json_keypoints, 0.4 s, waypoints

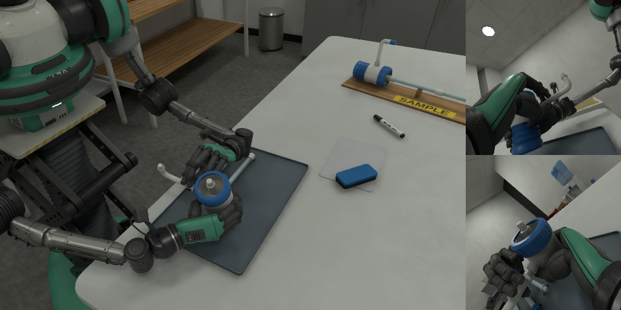R 527 38 99, -17 99 2, 98 17 6, 43, tips 15 17 123, 21 75 124, 4 74 124, -13 79 121, -28 83 109. L 461 12 126, -3 -93 -35, -9 36 -93, 6, tips 19 -34 125, 26 -55 126, 10 -55 125, -10 -43 56, -22 -41 51. Base. Camera 858 -426 667, -42 66 -63, 86 51 -4
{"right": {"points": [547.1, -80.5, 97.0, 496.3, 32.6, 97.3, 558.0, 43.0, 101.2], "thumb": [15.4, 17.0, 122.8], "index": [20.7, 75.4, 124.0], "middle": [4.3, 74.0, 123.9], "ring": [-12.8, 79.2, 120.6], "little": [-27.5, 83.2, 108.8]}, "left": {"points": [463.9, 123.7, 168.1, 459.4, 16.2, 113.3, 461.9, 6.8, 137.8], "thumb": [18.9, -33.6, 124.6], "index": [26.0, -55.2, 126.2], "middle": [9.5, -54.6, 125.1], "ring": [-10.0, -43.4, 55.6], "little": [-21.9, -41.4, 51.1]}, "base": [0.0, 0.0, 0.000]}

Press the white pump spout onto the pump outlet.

{"right": {"points": [545.1, -80.0, 98.3, 501.5, 34.4, 98.7, 549.4, 42.3, 101.7], "thumb": [20.3, 63.6, 106.8], "index": [20.4, 50.5, 119.0], "middle": [4.8, 58.9, 117.8], "ring": [-12.4, 71.3, 120.5], "little": [-27.5, 81.5, 109.0]}, "left": {"points": [445.8, 124.2, 167.4, 442.2, 15.6, 115.3, 444.1, 8.5, 133.9], "thumb": [22.0, -62.8, 112.4], "index": [19.9, -37.3, 118.2], "middle": [5.4, -40.8, 117.3], "ring": [-10.2, -43.7, 55.4], "little": [-21.2, -40.6, 51.9]}, "base": [0.0, 0.1, 0.000]}
